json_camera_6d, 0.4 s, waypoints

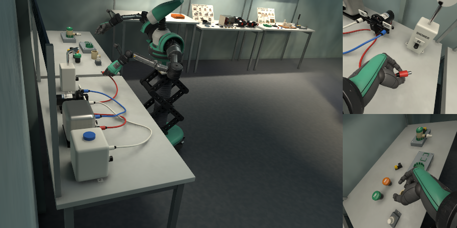R -629 -690 2565, -52 80 -31, -70 -19 69, 21, tips 15 22 125, 15 72 125, 6 44 74, -10 40 66, -22 39 59. L -460 -287 2108, -63 36 69, 41 -60 69, 6, tips 14 -32 124, 15 -62 125, 7 -45 63, -10 -43 56, -22 -42 51. Base. Camera 918, 13 -87 -47
{"right": {"position": [-0.629, -0.690, 2.565], "rotation": [-0.494, -0.578, -0.650, -0.696, -0.185, 0.694], "gripper": 0.021, "thumb": [0.015, 0.022, 0.125], "index": [0.015, 0.072, 0.125], "middle": [0.006, 0.044, 0.074], "ring": [-0.010, 0.040, 0.066], "little": [-0.022, 0.039, 0.059]}, "left": {"position": [-0.460, -0.287, 2.108], "rotation": [-0.656, -0.717, -0.235, 0.408, -0.600, 0.688], "gripper": 0.006, "thumb": [0.014, -0.032, 0.124], "index": [0.015, -0.062, 0.125], "middle": [0.007, -0.045, 0.063], "ring": [-0.010, -0.043, 0.056], "little": [-0.022, -0.042, 0.051]}, "base": [0.000, 0.000, 0.000]}

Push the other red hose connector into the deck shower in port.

{"right": {"position": [-0.629, -0.690, 2.565], "rotation": [-0.494, -0.578, -0.650, -0.696, -0.185, 0.693], "gripper": 0.021, "thumb": [0.015, 0.022, 0.125], "index": [0.015, 0.071, 0.126], "middle": [0.006, 0.044, 0.074], "ring": [-0.010, 0.041, 0.065], "little": [-0.021, 0.039, 0.059]}, "left": {"position": [-0.476, -0.283, 2.103], "rotation": [-0.663, -0.593, -0.457, 0.114, -0.683, 0.721], "gripper": 0.000, "thumb": [0.016, -0.051, 0.118], "index": [0.018, -0.043, 0.118], "middle": [0.007, -0.045, 0.063], "ring": [-0.010, -0.042, 0.056], "little": [-0.021, -0.041, 0.051]}, "base": [0.000, 0.000, 0.000]}
